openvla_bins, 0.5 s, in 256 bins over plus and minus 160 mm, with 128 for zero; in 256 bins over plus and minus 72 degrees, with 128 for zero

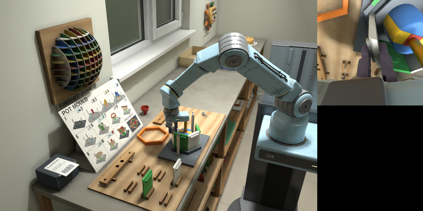R 58 114 1256, 2 89 46, 100 -6 6, 14. Base. Camera 784, -2 -89 -45

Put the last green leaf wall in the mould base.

125 102 110 128 128 129 103 128 128 128
